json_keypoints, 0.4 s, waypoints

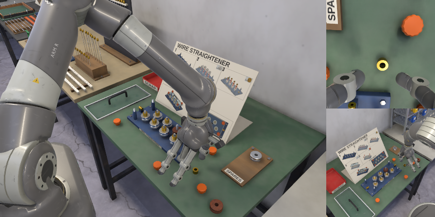R 523 62 56, 0 0 -100, -98 -18 0, 44, tips 0 -35 176, 30 124 158, 0 33 178, -30 123 159. Base. Camera 161 -420 725, 37 71 -60, 88 -48 -4
{"arm": {"points": [522.9, 62.0, 175.8, 554.8, 67.7, 55.8, 491.7, 56.2, 55.7], "thumb": [0.0, -34.9, 175.6], "index": [30.3, 123.8, 157.9], "middle": [0.0, 32.6, 178.2], "ring": [-30.3, 122.7, 158.8]}, "base": [0.0, 0.0, 0.000]}

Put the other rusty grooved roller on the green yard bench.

{"arm": {"points": [540.3, 144.8, 223.8, 571.9, 150.1, 103.8, 508.9, 138.7, 103.8], "thumb": [0.0, -35.1, 175.6], "index": [30.3, 125.2, 156.4], "middle": [0.0, 32.7, 178.1], "ring": [-30.3, 125.4, 156.2]}, "base": [0.0, 0.1, 0.000]}
